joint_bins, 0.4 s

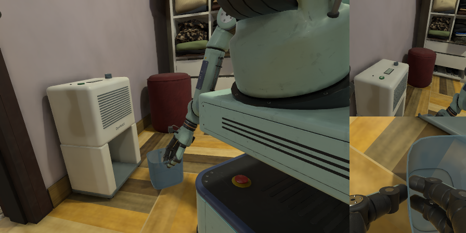R joints -18 89 -5 86 111 18 -88, 556 156 130, 14 52 -84, 97 -25 0, 0, tips 0 -9 176, 15 9 177, -15 12 178. L joints 82 6 0 126 30 115 -92, 356 498 712, 88 -48 -7, -46 -87 16, 152, tips 0 92 177, 15 -91 178, -15 -91 178. Torso joints 76. Camera -120 468 579, 84 -44 -30, -48 -87 -7

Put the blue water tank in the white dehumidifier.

84 136 97 134 209 153 132 0 128 128 128 128 128 128 128 128 128 128 127 128 128 128 129 129 255 128 128 128 128 128 128 128 128 128 125
